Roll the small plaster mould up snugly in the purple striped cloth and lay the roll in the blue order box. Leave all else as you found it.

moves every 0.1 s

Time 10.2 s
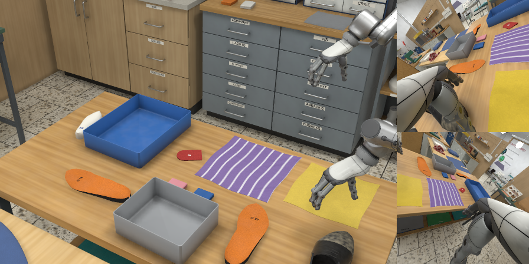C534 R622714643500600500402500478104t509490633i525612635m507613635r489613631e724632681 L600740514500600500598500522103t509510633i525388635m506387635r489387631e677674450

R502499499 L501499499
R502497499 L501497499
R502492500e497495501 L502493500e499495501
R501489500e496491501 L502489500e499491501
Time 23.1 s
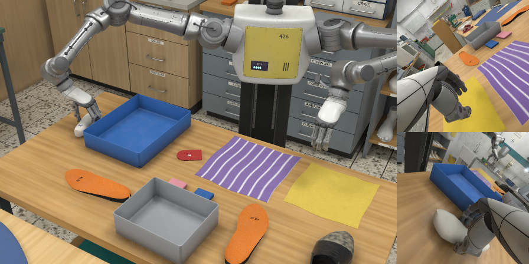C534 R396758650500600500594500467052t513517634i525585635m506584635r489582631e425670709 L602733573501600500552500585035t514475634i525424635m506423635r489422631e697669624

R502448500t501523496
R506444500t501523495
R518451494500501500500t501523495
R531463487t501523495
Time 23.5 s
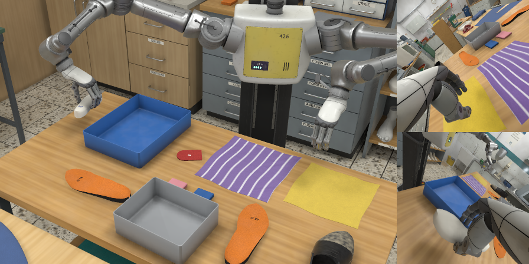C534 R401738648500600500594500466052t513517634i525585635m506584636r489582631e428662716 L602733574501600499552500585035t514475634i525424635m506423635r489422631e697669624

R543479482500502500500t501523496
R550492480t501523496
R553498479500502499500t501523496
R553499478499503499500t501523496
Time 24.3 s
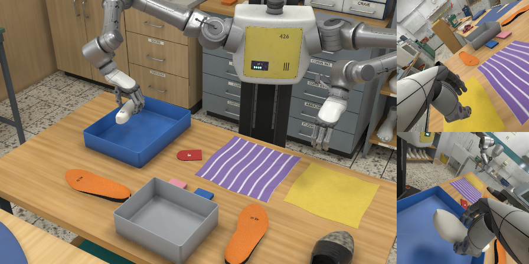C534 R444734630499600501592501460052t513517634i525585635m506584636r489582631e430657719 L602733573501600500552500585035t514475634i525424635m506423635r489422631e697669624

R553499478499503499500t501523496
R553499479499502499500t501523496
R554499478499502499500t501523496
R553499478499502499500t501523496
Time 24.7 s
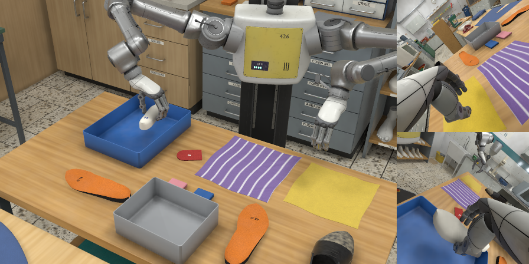C534 R466734620499600501590501457052t513517634i525585635m506584636r489582631e428662713 L602733573501600499552500585035t514475634i525424635m506423635r489422631e697669624

R553499478499503499500t501523496
R554499478t501523496
R554499478499502499500t501523496e496521460
R553498478499503499500t501523496e499520457
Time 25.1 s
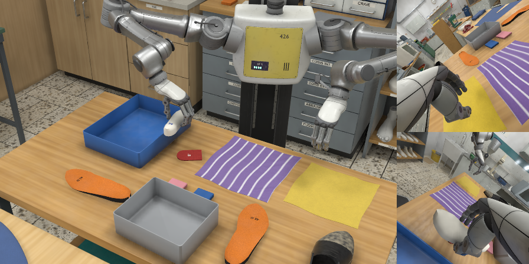C534 R489734611499600501589501454052t513517634i525585635m506584636r489582631e425671699 L602733573501600499552500585035t514475634i525424635m506423635r489422631e697669624

R554498478t501523496i500487498
R554499478499502499500t500523496
R553499478499502499500t500523496
R553499478499503499500t500523496
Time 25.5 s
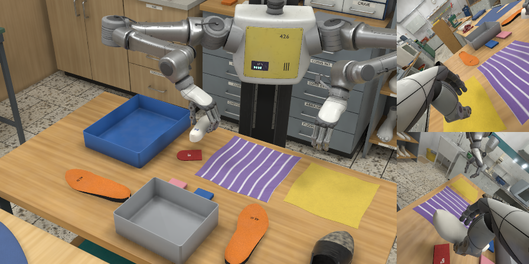C534 R511734601500600501587501451052t513517634i525585635m507584636r489582631e427680678 L602733573501600499552500585035t514475634i525424635m506423635r489422631e697669624

R553500478t500523496
R554500478499502500500t500523496r500498500
R553499478499503500500t500523496e529516445
R553501479t500523496e531514449
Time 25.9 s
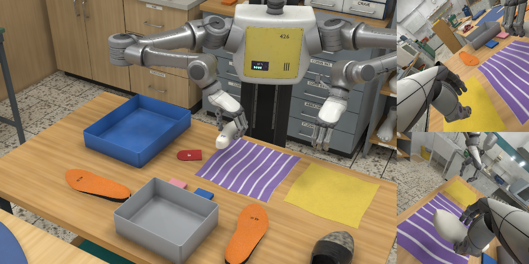C534 R533734591499600501585501447052t513517634i525585635m507584636r489583631e437688655 L602733573501600499552500585035t514475634i525424635m506423635r489422631e697669624

R548512481499502499500t500523496
R541525484t500523496
R525539490t501523496
R510550497t501523496
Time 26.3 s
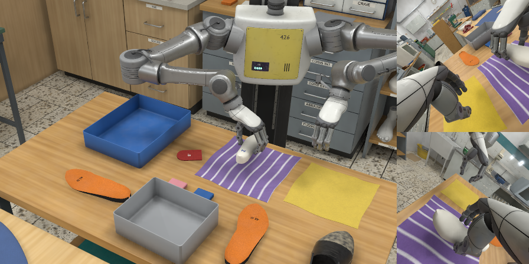C534 R548747585500600501584501446052t513517634i525585635m507584636r489583631e448698641 L603733573500600500552500585035t514475634i525424635m506423635r489422631e697669624

R502548500t501523496 L499499502
R500538502t501523496
R500526502t501523496
R501516501t501523496
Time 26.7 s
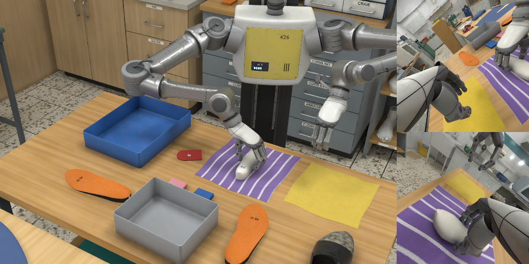C534 R548762586500600500584500446052t513517634i525585635m507584636r489583631e448710642 L602733573500600499552500585035t514475634i525424635m506423635r489422631e697669624

R500508501t501523496
Rt501523496
Rt501523496r500497500
Rt501523496
Rt500517498i499490499m500495499r500498500
R500500501t500506500i500497500m500498500r500499500 L498502503
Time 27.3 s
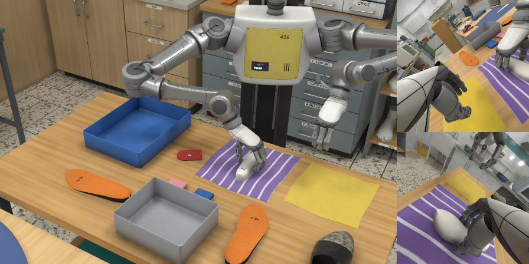C534 R548763585500600500584500446052t513517634i525585635m507584636r489583632e449711642 L602733573500600500552500585035t514475634i525424635m506423635r489422631e697669624

R500498501t500499500i500501500m500501500r500501500 L497504505
R499491501 L496506507500499501500
R500482500500501500500i500501500m500501500r500501500 L495507508
R501472497500505500500t500500499i500501500m500501500r500502500 L494507509500499500500e496500495
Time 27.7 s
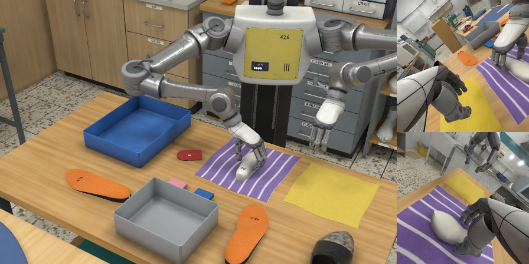C534 R548759585500600500584500445054t513515634i526586635m507585636r489584632e448709642 L601736576500600500551501586036t514475634i525424635m506423635r489422631e696670623

R503469493500509500500t500497500i500504500m500504500r500506500 L494509509500499500500e494500494
R504479487500513500500t499496500m500505500r500507500 L494509509499498500500
R506492483500517500500 L494510510
R506498481499519500500i499501500 L493511510500499500500
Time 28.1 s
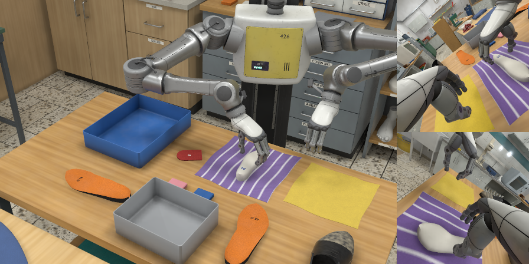C534 R549751580500600500572500431062t512512634i526590635m507590636r489591632e452706638 L598740579500600499550501587036t514475634i525424635m506423635r489422631e694671621

R506499482499519500500 L493511510500499500500
R505500482499518500500 L493510511499498500500
R505500482499518500500 L494510511
R505500482499519501500e518504486 L494510510500499501500
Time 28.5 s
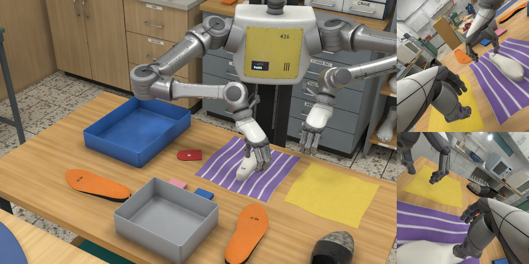C534 R551751571500600500550500413063t512511634i525590635m507590636r489591632e458710633 L595745583499600498548502588036t514475634i525424635m506423635r489422631e692673619

R506499482499519501500 L493510509500499501500
R506499481499519500500 L493510510500498500500
R506499482499519500500 L494510511
R505499482499519500500 L493509510499499500500
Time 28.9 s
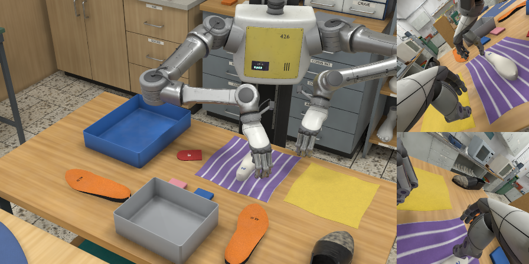C534 R554751563500600500523500403063t512511634i525590635m507590636r489591632e467711626 L592750587499600498546502589036t514475634i525424635m506423635r489422631e689676616

R506499482499519500500 L494509510499499501500
R506499482500519500500 L494508508
R506499482500518501500 L495507507500499500500
R505499482499518501500 L496506507
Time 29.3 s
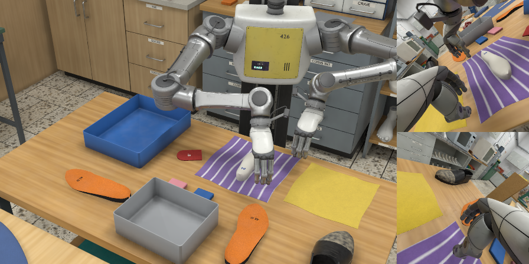C534 R556751555500600500495500400063t512511634i525590635m507590636r489591632e478713621 L590754590498600498544503590036t514475634i525424635m506423635r489422631e686679614

R505500482499518500500e527499488 L496505506500499500500
R505503483499518500500e528500489 L497503505
R504506485499516501500e527503491 L498502504
R503512491499510500500e517507496 L498502503
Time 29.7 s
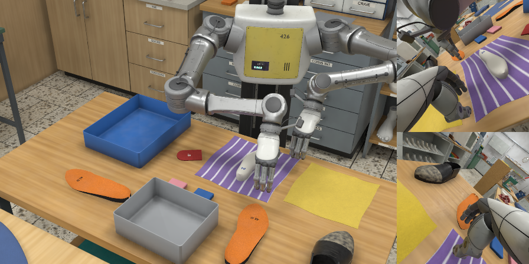C534 R559753547499600500469499405063t512511634i525590635m507590636r489591632e489713616 L589756592498600498544503590036t514475634i525424635m506423635r489422631e685680613

R501515497 L498501503
R499511501
hold
hold
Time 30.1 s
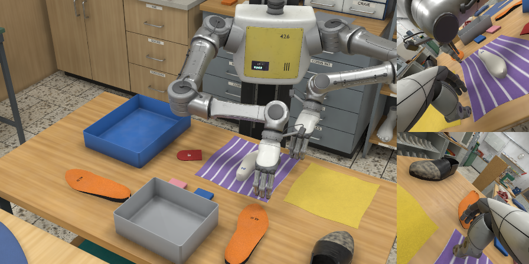C534 R559757546500600499466499406063t512511634i525590635m507590636r489591632e490715616 L588756592498600498544503590036t514475634i525424635m506423635r489422631e684681612

hold
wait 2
R498499501 L499500501
L498499501
R498499502 L498499501
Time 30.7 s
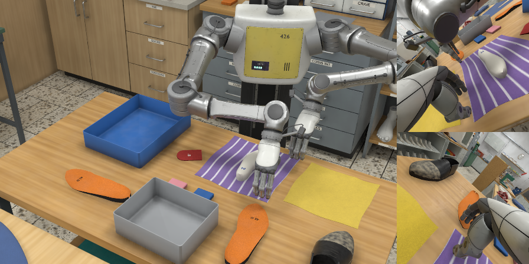C534 R559757546500600499466499406063t512511634i525590635m507590636r489591632e490716617 L588756592498600498544503590036t514475634i525424635m506423635r489422631e684681612

hold
hold
R500499501
R501500502t501504500i500497500m500496500r500497500 L499501501499499500500
R502502503t501508500i500493500m500493500r500493500 L499503501
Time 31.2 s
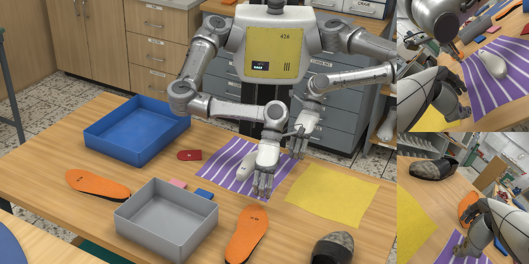C534 R559757546500600499466499406061t512512634i525589635m507589636r489590632e490716617 L588757592498600497543503590036t514475634i525424635m506423635r489422631e684681612

R502504504t502510500i500490500m500490499r500490500 L499505502
R502504505t502510500i500490500m500494499r500490500 L499505502
R502504505t500503500i500495500m500495500r500495500 L499505501
R503504505t500502500i500497500m500496500r500496500 L499505501500499500500
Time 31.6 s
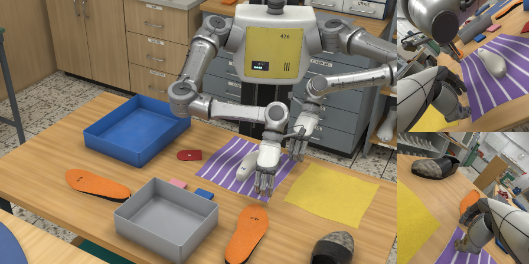C534 R560759547500600499466499406040t514523634i525578635m507580635r489579632e490717617 L588759592498600497543504590036t514475634i525424635m506423635r489422631e683683611

R503504505m499500500 L499505501
R502504504500499500500t500508499i500494499m500499500 L499505501499499499500
R502504504t500501500i500499500m500499500 L499505501
R501505503t500503500i500498500 L498506502
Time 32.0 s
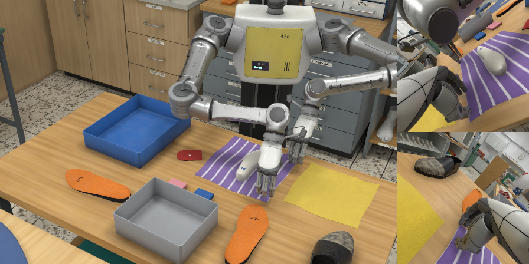C534 R561761549500600499467499406033t515527633i525574635m507578635r489577632e491719617 L588762592499600496542504591036t514475634i525424635m506423635r489422631e682685611

R500506502t500498500i500503500 L499506502
R500507502t500499500i500502500 L499506501
R500505502 L499505501
R499502501
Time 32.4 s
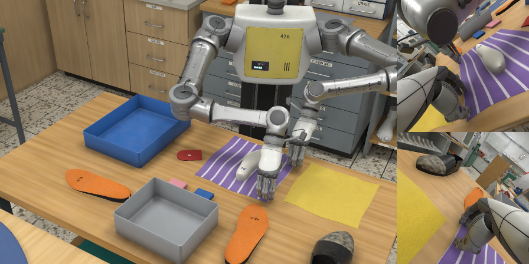C534 R561764549500600499467499406035t515526634i525576635m507577635r489577632e491720618 L587764592499600496542504591036t514475634i525424635m506423635r489422631e681687610

hold
hold
L500499501
R500500501 L500500501
R500501501 L500502501
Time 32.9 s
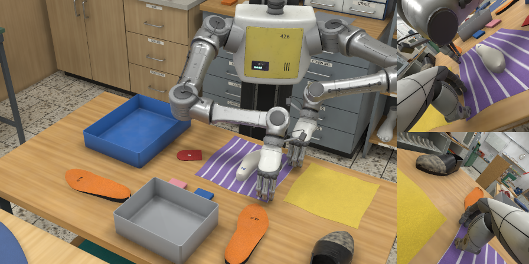C534 R561765549500600499467499406035t514526634i525577635m507577635r489577632e491721618 L587765592499600496542504591035t514475634i525424635m506423635r489422631e681687610

R500502501 L500502501
hold
hold
R499502501t500499501 L499503501t500500501
R499503501 L499504501
